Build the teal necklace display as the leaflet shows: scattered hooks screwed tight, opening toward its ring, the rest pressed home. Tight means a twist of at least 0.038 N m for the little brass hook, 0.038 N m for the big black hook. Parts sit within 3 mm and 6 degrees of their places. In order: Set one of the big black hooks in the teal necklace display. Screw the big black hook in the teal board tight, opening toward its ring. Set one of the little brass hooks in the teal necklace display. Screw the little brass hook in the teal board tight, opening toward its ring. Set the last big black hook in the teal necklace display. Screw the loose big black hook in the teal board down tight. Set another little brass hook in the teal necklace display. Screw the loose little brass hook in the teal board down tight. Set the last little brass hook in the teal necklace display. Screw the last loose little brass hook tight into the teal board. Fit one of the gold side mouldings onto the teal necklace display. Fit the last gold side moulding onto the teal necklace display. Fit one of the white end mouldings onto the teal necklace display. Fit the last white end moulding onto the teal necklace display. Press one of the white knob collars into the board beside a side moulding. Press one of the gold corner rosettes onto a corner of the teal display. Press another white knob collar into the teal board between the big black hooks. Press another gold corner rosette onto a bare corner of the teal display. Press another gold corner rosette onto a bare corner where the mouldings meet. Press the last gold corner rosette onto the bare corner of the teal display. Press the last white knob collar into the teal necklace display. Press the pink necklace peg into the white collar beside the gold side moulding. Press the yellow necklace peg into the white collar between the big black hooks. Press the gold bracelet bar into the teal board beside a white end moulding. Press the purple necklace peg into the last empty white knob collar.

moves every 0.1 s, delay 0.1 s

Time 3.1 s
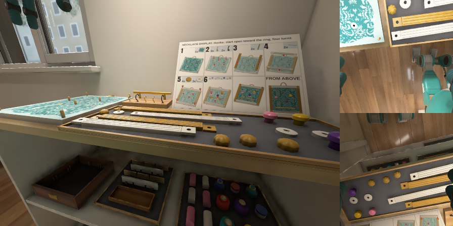C518 R519470273500600500408500540126t500425646i512574647m488574647e588440269 L444471308500600500591499459126t500575645i512426647m488426647e385424265 E524518

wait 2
B500502500
B500505501
B500508502
B500511502
B500513502
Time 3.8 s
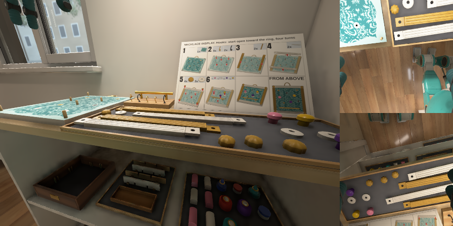C518 R519470273500600500408500540126t500425646i512574647m488574647e588440269 L444471308500600500591500459126t500575645i512426647m488426647e385424265 E524518

B500515502
B500517503
B500520504
B500522504
B501524504
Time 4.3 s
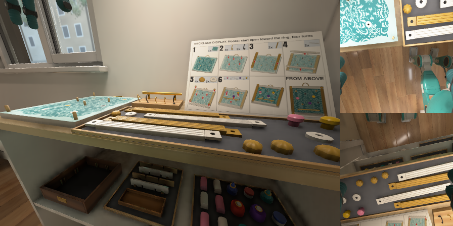C518 R516468278500600500408500540126t500425646i512574647m488574647e585438274 L442469314500600500591500458126t500575645i512426647m488426647e382422271 E524518

B501526504
B500528505
B500529505
B500531505
B500533506
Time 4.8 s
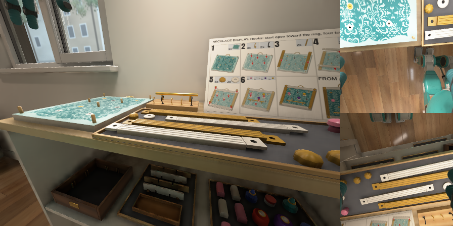C518 R514468276500600500408500539126t500425646i512574647m488574647e585437272 L439469311500600500591499459126t500575645i512426647m488426647e382422266 E524518

B500534506
B500535506
B500537506
B500538507
B501538507
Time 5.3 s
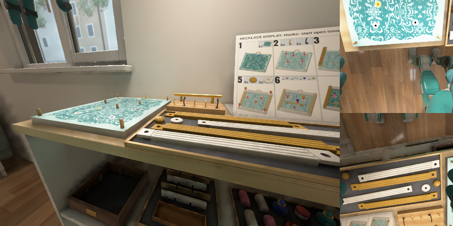C517 R512471278500600500408500540126t500425646i512574647m488574647e583440273 L437472313500600500591500459126t500575645i512426647m488426647e380425269 E524518

B501538507
B500539506
B500540506
B500540507
B500540507
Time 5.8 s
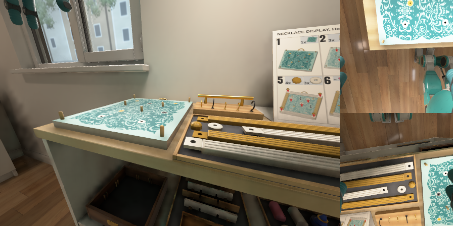C518 R517470275500600500408500540126t500425646i512574647m488574647e587439271 L443471311500600500591500459126t500575645i512426647m488426647e383424267 E524518

B500540507
B500539507
B500539507
B500538506
B501537506
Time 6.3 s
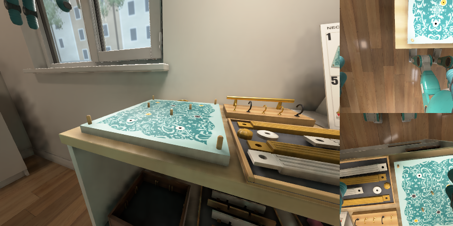C518 R513470277500600500409500540126t500425646i512574647m488574647e585440272 L439472314500600500591499458126t500575645i512426647m488426647e381424270 E524518

B501536506
B500535507
B500534506
B500532505
B500530505
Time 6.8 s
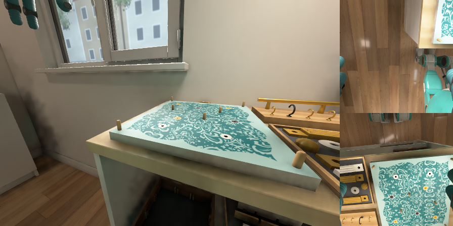C518 R513469273500600500408500540126t500425646i512574647m488574647e583438269 L439470308500600500591499459126t500575645i512426647m488426647e379423264 E524518

B500529505
B500527505
B500525505
B500523504
B500521503
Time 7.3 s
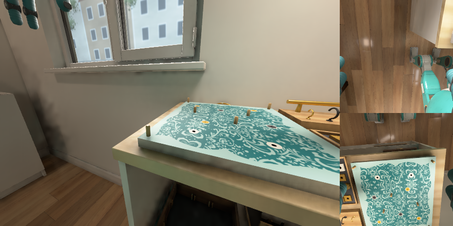C518 R515470278500600500408500540126t500425646i512574647m488574647e585439274 L441471314501600500591499459126t500575645i512426647m488426647e382424270 E524518

B500519503
B501517503
B501515503
B500512502
B500509502
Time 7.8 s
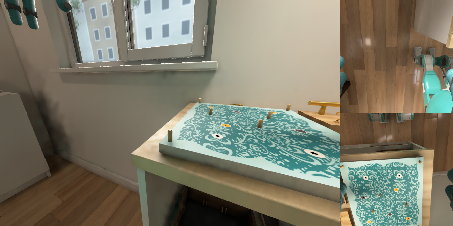C518 R515470276500600500409500541126t500425646i512574647m488574647e585439272 L440471313500600500591499458126t500575645i512426647m488426647e381424269 E524518

B500507501
B500504501
hold
hold
hold
